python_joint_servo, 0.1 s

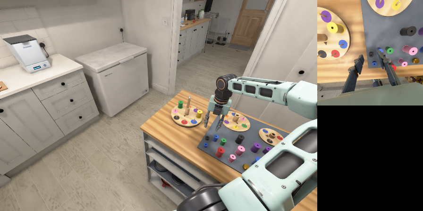R joints -97 -61 -108 101 -64 69 50, 434 -302 985, 0 -2 -100, -67 -75 1, 49. Torso joints 436. Base. Camera 2 114 1581, 74 -18 -65, -24 -97 0
arm.servo_j([-1.690, -1.065, -1.885, 1.764, -1.118, 1.206, 0.879])
arm.gripper.move(0.049)
torso.move(0.436)
base.move(0.000, 0.000, 0.000)

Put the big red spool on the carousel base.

arm.servo_j([-1.560, -1.024, -1.864, 1.910, -1.117, 1.162, 0.880])
